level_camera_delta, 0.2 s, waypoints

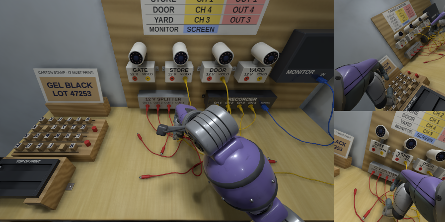R 27 355 303, -23 95 20, 8 -19 98, 12, tips 17 28 107, 17 67 108, 6 43 74, -10 40 66. L -459 292 201, 14 93 35, -34 38 -86, 13, tips 17 -27 106, 17 -67 108, 6 -43 74, -10 -40 66. Base. Head 0 43. Camera 515, 0 68 74, 100 0 0

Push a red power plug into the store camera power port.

R494515507493471503501t500500500i500500500m500500500r500500499 L500501500500500500499t500500500i499500500m500500500r500500500 B500500500
